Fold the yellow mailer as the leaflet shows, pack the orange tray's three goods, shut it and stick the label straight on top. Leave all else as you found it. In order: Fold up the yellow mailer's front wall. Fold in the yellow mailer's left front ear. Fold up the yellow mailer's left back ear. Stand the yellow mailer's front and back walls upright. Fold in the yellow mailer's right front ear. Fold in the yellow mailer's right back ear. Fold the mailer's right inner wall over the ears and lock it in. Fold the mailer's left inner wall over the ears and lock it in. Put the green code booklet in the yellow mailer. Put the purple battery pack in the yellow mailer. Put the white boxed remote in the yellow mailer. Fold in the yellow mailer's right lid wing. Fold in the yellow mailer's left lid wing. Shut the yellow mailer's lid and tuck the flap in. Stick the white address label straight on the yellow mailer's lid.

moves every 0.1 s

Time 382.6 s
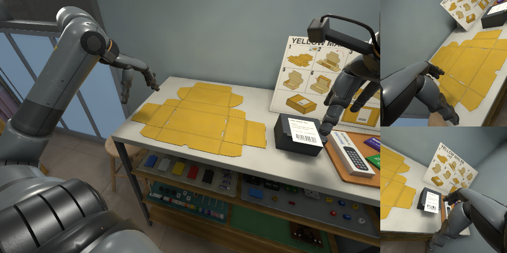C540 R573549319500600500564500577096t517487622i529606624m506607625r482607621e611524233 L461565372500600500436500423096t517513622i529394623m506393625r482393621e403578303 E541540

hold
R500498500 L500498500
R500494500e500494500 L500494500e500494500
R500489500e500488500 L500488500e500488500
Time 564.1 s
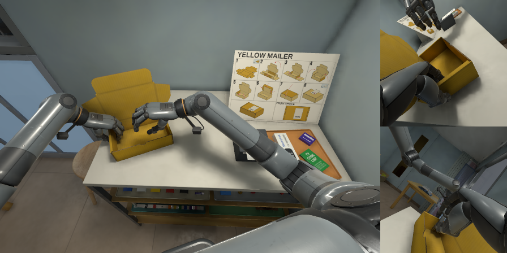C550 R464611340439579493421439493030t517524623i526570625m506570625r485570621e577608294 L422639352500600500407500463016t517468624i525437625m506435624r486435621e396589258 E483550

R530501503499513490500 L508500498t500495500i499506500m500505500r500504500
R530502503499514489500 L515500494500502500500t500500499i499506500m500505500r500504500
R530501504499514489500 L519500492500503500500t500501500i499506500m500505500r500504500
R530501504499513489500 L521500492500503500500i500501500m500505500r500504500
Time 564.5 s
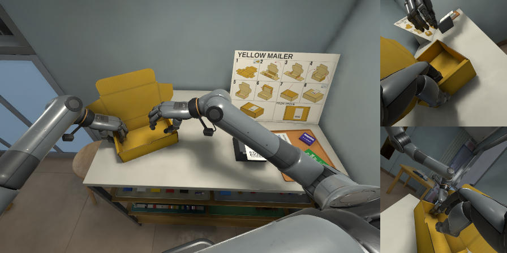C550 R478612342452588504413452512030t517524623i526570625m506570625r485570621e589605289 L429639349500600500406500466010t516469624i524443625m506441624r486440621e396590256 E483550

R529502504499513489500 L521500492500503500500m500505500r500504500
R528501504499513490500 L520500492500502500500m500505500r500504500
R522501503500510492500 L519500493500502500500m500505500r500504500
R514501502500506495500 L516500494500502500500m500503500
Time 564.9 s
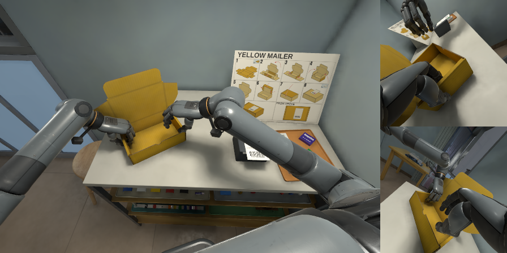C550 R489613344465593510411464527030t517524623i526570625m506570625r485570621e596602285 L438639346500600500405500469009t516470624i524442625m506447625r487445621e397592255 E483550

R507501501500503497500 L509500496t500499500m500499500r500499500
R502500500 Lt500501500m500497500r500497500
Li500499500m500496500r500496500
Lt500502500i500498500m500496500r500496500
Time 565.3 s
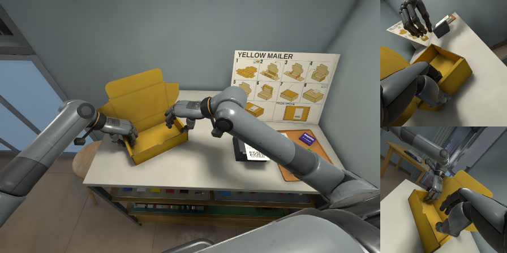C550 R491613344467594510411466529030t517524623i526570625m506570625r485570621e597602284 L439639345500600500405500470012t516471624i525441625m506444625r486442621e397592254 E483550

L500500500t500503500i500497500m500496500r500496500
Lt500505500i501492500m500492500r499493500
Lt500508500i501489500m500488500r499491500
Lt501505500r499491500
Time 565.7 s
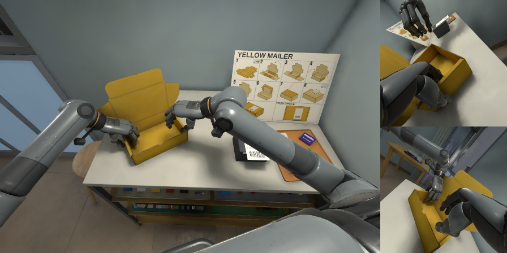C550 R491613344467594510411466528030t517524623i526570625m506570625r485570621e597602284 L439639345500600500405500470028t516477624i525432625m506433625r486434621e397592255 E483550

Lt501501500i500496500
hold
Lt500499500
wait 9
L499500500
hold
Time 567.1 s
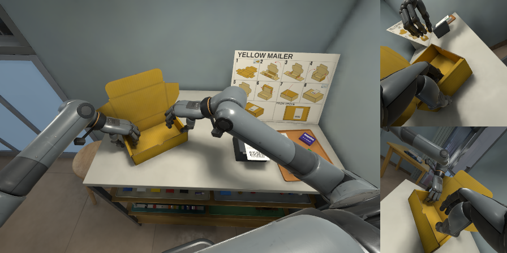C550 R491613344467594510411466528030t517524623i526570625m506570625r485570621e597602284 L439639346500600500405500470031t517477624i526430625m506430625r485430621e397592255 E483550

hold
hold
R499502500499503498500t500495500i500505500m500505500r500505500 Lt500492500i499507500m500505500r500504500
R498504501497507497500 Lt500492500
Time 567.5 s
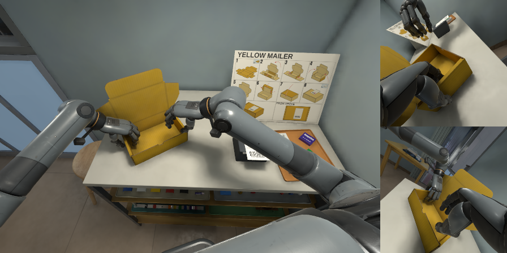C550 R490614344469595510411468532034t517522623i526572625m506572625r485572621e597602284 L439639346500600500405500470024t517473624i525433625m506432625r485431621e397592255 E483550

R497506501496510495500 Lt500492499i499507499m500505500r500504500
R496508501496513493500t500498500r500502500 Lt500493499i499507499m500506500r500504500
R496508501496515492500 Lt500494500i499506500m500505500r500504500
R496508501496515493500 Lt500495500m500506500r500504500
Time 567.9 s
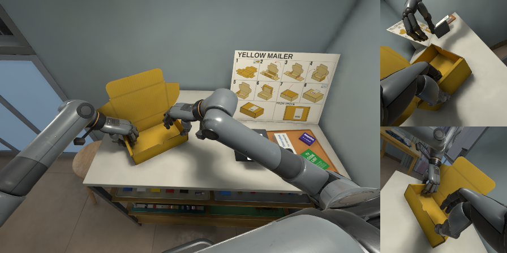C550 R489617345481598509417479551039t517519623i526575625m506575625r485575621e592605286 L439639346500600500405500470011t517467624i525440625m506439625r486436621e397592255 E483550

R496509501495515493500 Lt500501500i500499500m500506500r500504500
R496508501496514493500 Lt500501499i500499499m500506500r500504500
R496508502496514492500 Lm500506499r500504500
R496511502496513493500 Lt500497499i500502499m500501499r500505500
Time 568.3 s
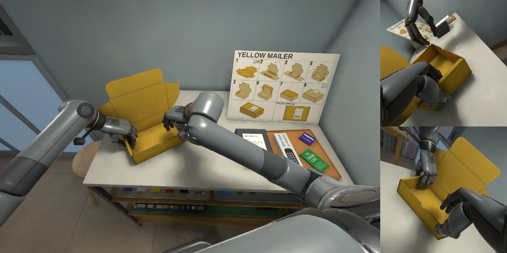C550 R488621346493600505429492570039t517519623i526575625m506575625r485575621e584608288 L439639346500600500405500470009t517468624i525440625m506445625r486441621e397592255 E483550

R497519501497508496500 Lt501492498i500505499m500500499r501508500
R499527499499503498500 Lt501487497i499507499m500501499
R501527498500501499500 Lt501485496i499508498m500503499
R502521497 Lt501487496m500504498r500501500
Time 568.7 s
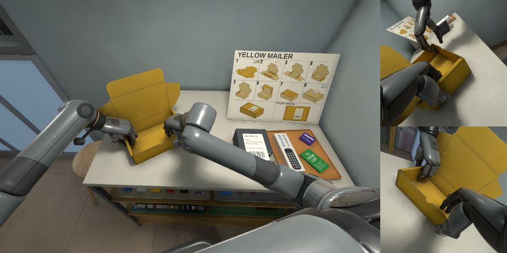C550 R488632345497600503433495574039t517519623i526575625m506575625r485575621e582610286 L439639346500600500405500470005t517464623i525441625m506444625r487448621e397592255 E483550

R503512493 Li499509497r500501500
R504505489500501500500
R503501485500505500500
R500500482500509500500
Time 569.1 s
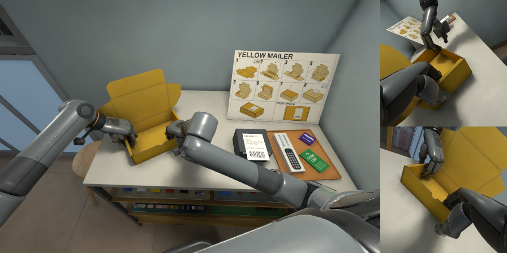C550 R489634340497600503437495577040t517519623i526575625m506575625r485575621e583612282 L439639345500600500405500470005t517465623i525442625m506445624r487448621e397592254 E483550

R497500480500510500500 Lr500502499
R496500480500511499500
R496500482500510499500 L500500500
R497500486500507500500 Lt502490497i500504498m500503499
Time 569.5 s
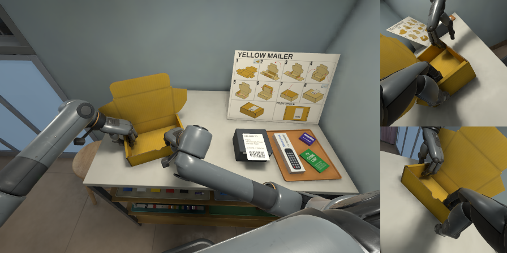C550 R488634332497600504449495586040t517519623i526576625m506575625r485575621e580616276 L439639345500600500405500470005t516466623i524444624m506445624r487446622e397592255 E483550

R498498495500504500500 L500500500500500500500t501496499i500501500m500501500r500502499
R498496503i500498499 Lt501500500i500498501m500499500r500501500
R498495506 Lt501501500i500497501m500499500r500500499
R498496506i500499500 Lt500501500i500497500m500498500r500499500
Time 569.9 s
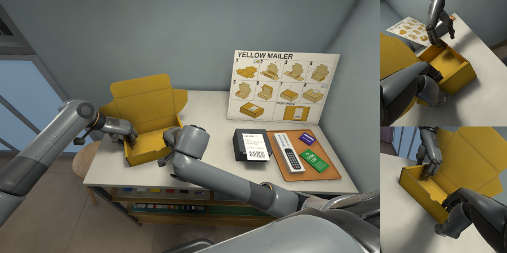C550 R487632333498600504451495587039t517519623i526574624m506575625r485575621e578617276 L439639345500600500405500470009t516468624i524442625m506443625r487445622e397592255 E483550

L500500500t500501500i500497500m500497500r500498500
Lt500505500i501494500m500493500r499492500
Lt501511500i501490500m500488500r498480501
Ri500501500 Lt501508500i501491500r499486499
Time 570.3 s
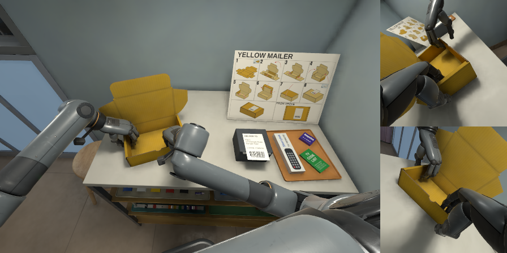C550 R487632334498600504451495587039t517519623i526574625m506575625r485575621e577616277 L439639346500600500405500470024t516475624i525434625m506434625r486432623e397592255 E483550

Lt501504500r499493499
hold
R500499500
R500495500e499497499 L500496500r500501500e499495501
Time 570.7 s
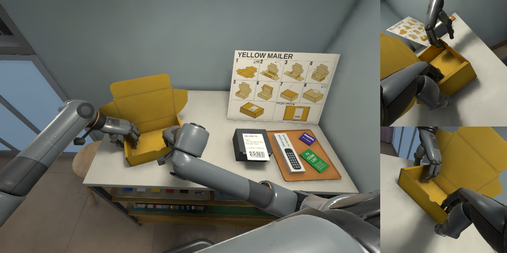C550 R487631334498600504451495587040t517519623i526575625m506575625r485575621e577617277 L439639345500600500405500470030t517477624i526430625m506430625r485429621e397592255 E483550

R500488500e499489499 L500488500e499487501
R500481500e500482500 L500480500e500481500
R500476500e500479501 L500476499e499478500
R500474500e499479502 L501474499e499477501
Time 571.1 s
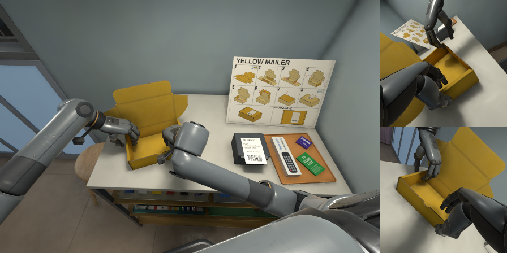C550 R486630334497600504451495587040t517519623i526575625m506575625r485575621e577618277 L439638345500600500405500470030t517477624i526430625m506430625r485430621e396593255 E483550

R500477500e500479501 L500477500e500479501
R501480500e500480500 L500479501e500480501
R501480500e500480499 L500480500e500480501
R500480500e500480499 L500480500e500480500
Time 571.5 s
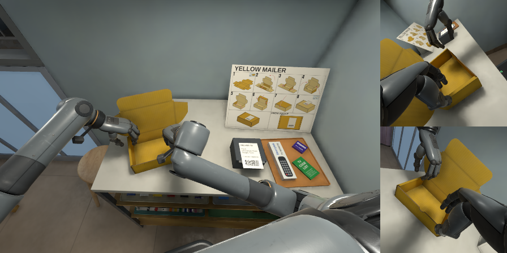C550 R487630334498600504451495587040t517519623i526575625m506575625r485575621e577618277 L439638345500600500405500470030t517477624i526430625m506430625r485430621e396592255 E483550

R500481499e501479500 L500481500e500480500
R500483499e501480499 L500483500e501481500
R500489500e502483497 L500489500e501485500
hold
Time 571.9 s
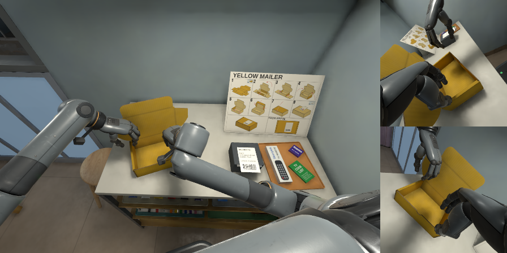C550 R487632334498600504451495587040t517519623i526575625m506575625r485575621e577617277 L439639346500600500405500470030t517477624i526430625m506430625r485430621e397592255 E483550

hold
hold
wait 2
Rt500499500
Rt500494501i501507501m500493497r500497499
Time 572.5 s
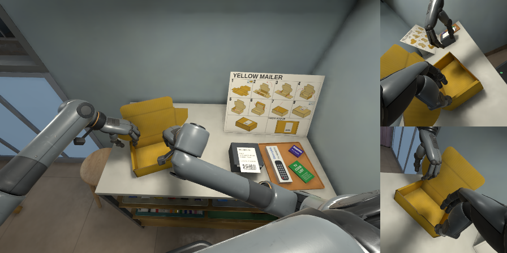C550 R487632334498600504451495587040t517519623i526575625m506575625r485575621e577617277 L439639346500600500405500470030t517477624i526430625m506430625r485430621e397592255 E483550

Rt500484502i502517502m500479483r502481490
Rt500475500i502522501m500470463r502466470
Rt501477498i502520499m500479462r502470453
Rt500483497i501513497m500490472r501484460
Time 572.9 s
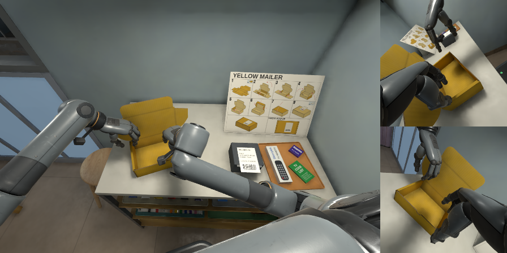C550 R487632334497600504451495587060t517496624i528599626m506546591r487542591e577617277 L439639346500600500405500470030t517477624i526430625m506430625r485430621e397592255 E483550

Ri501507498m500499486r500497479
Rt500496499m500499492r500499493
Rr500501496
hold
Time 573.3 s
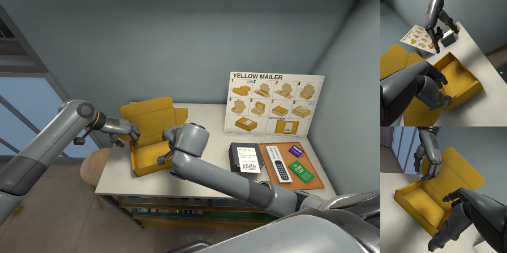C550 R487632334497600504451495587071t517487622i529605624m506544575r487539569e577617277 L439639346500600500405500470030t517477624i526430625m506430625r485430621e397592255 E483550

Re497502496
Re488508485
Re480513476
R499500499e477513473
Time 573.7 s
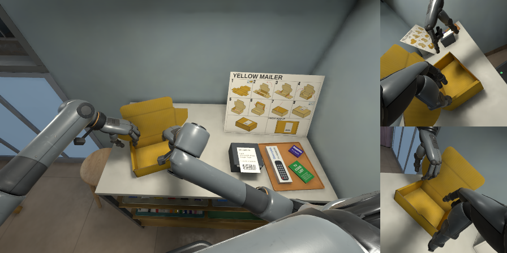C550 R487632334497600504451495587071t517487622i529605624m506544575r487540567e572620271 L439639346500600500405500470030t517477624i526430625m506430625r485430621e397592255 E483550

Re476511473
Re477509475
hold
hold
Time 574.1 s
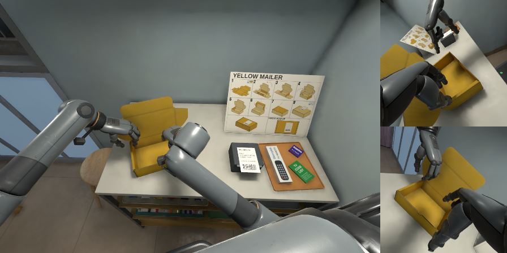C550 R487631334497600504451495587071t517487622i529605624m506544575r487540567e564623262 L439639346500600500405500470030t517477624i526430625m506430625r485430621e397592255 E483550

R501500500
hold
hold
R510501500500503500500t500502501i500497501 L495496497500496500500t500502500i500498500m500498500r500498500
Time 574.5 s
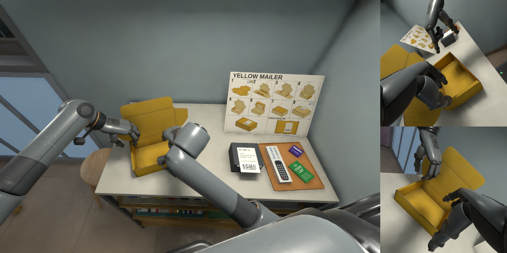C550 R487632334498600504451495587071t517487622i529605624m506544575r487540567e564623262 L439639346500600500405500470030t517477624i526430625m506430625r485430621e397592255 E483550

R522502501500507500500t500508501i499492501 L490492494500492499500
R534503501500511500500t500512501i499489501 L486489490501488498500m500498500
R544504502499514500500t500513501i499489500 L482486488502484499500
R549504503499516500500i499492498 L479484487501483499500
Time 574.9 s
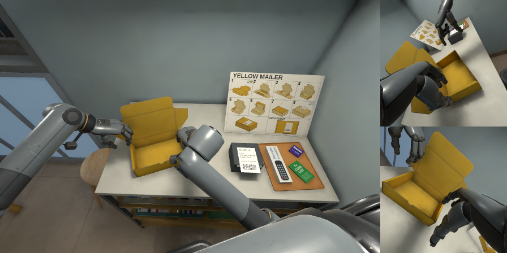C550 R501633335498600504466496594054t517498624i528594625m506544575r487540567e570623254 L433635342501600502412502453034t517478624i526428625m506428625r485428621e392591245 E483550

R550504503500516500500 L479484487501483498500
R550505503500516499500t500502496i500497498 L479484488501482498500
R550505503499517499500t500501498 L479484488501482498500
R550505504499517500500t500502500i500497499 L479484488502483498500
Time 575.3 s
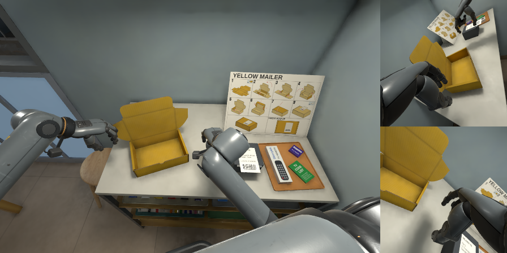C550 R523635336499600503490497599045t517504622i527588623m506544575r487540567e576621244 L423627337503600505428506431034t517478624i526428625m506428625r485428621e387590232 E483550

R550505503500516499500t499500499i500500499 L479485487502483498500
R549504502500516499500i500501500 L480485487501482498500
R550504502499517500500t500500498 L480485488501483499500
R550504500499517500500 L484488491501487499500
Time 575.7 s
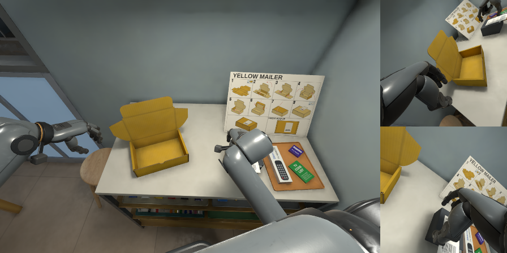C550 R545637338499600503515498599045t517505621i527588622m506544575r487540567e578619235 L414620331504600509449510415034t517478624i526428625m506428625r485428621e384587220 E483550

R550503499500517499500 L490492494500491499500
R550502498500517499500 L495496498
R549502497499517500500
R550501496499518500500 L500500500500500500500
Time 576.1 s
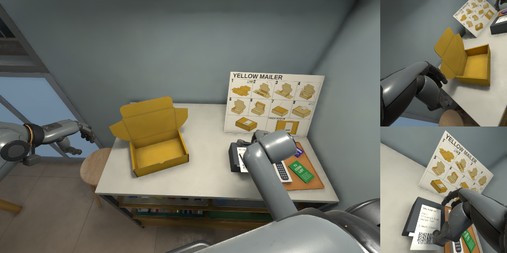C550 R567638337499600502540498592045t517505621i527588623m506544575r487540567e577617230 L411618329504599509456510411034t517478624i526428625m506428625r485428621e384586217 E483550

R550501494499518499500e501498495
R548500493500517499500e502498497 L500500500
R548500493500517500500e501500499
R549501493499517500500e500501502
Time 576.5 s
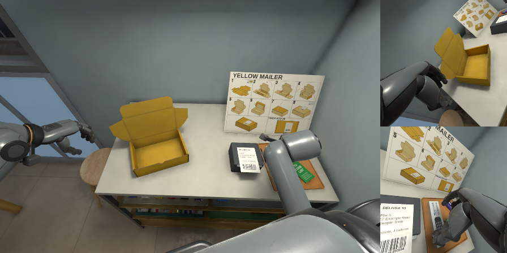C550 R589638334500600501563499577045t517505621i527588623m506544575r487540567e578617228 L411618329505599509456510411034t517478624i526428625m506428625r485428621e384586217 E483550

R548503493499517500500e501501504
R547508493500516499500e501500503
R546516493500515499500e504499501
R541524493500512500500e508496498
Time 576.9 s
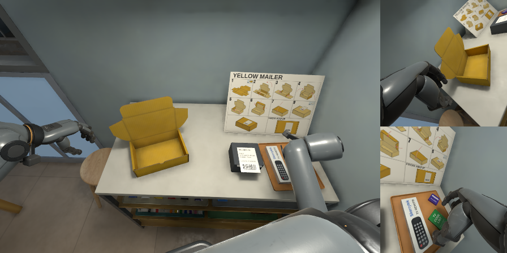C550 R610642331500600500580500560045t517505621i527588623m506544575r487540567e579617229 L411618329505599509456510411034t517478624i526428625m506428625r485428621e384586217 E483550

R536528493500509500500e506497498
R527524494500507499500e502499499
R517517497500505499500
R508509499
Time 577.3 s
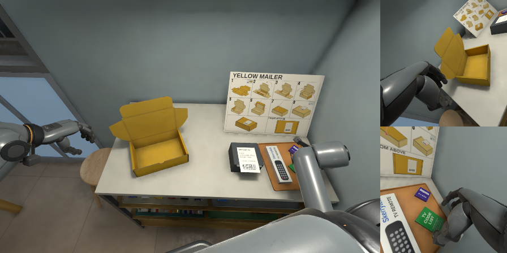C550 R623652329499600500586500550045t517505621i527588623m506544575r487540567e580616229 L411618329505599509456510411034t517478624i526428625m506428625r485428621e384586217 E483550

hold
hold
hold
hold
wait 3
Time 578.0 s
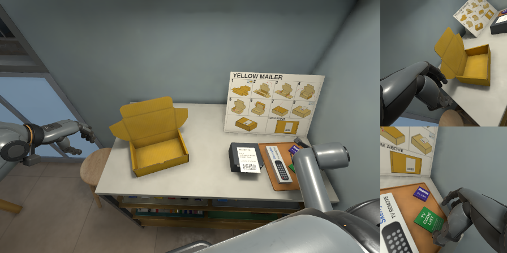C550 R623653329500600500587500550045t517505621i527588623m506544575r487540567e580616229 L411618329505599509456510411034t517478624i526428625m506428625r485428621e384586217 E483550

R500511502
R501522503
R502525503
R502523503
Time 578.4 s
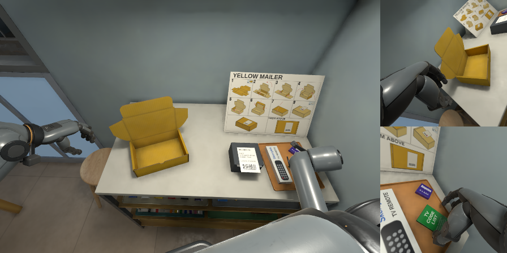C550 R624660330500600500587500550045t517505621i527588623m506544575r487540567e579617230 L411618329505599509456510411034t517478624i526428625m506428625r485428621e384586217 E483550

R501519502
R500515500
R500513499
R500512500t500502498i500497496
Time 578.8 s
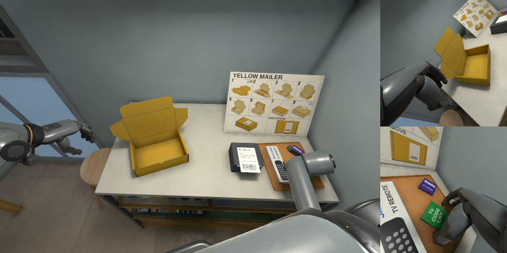C550 R624668330500600500587500550045t517505621i527588622m506544575r487540567e578618231 L411618329505599509456510411034t517478624i526428625m506428625r485428621e384586217 E483550

R500509500t500505493i500495493
Ri500495493
R502508501t501506493i500496493
Rt500506493i500495493
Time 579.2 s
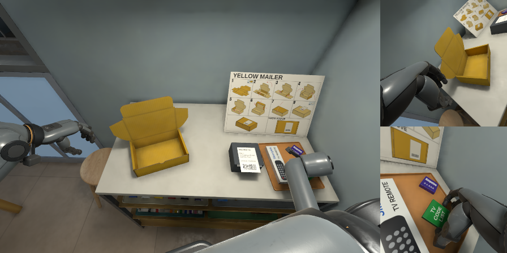C550 R624670330500600500587500550036t517510613i527582614m506544575r487540567e578618232 L411618329505599509456510411034t517478624i526428625m506428625r485428621e384586217 E483550

R500504499t500506495i500495495
R499503499t500501501i500499501
Rt500502502i499496502m500500498r500500498
Rt500505502i499492501m500500497r500500497
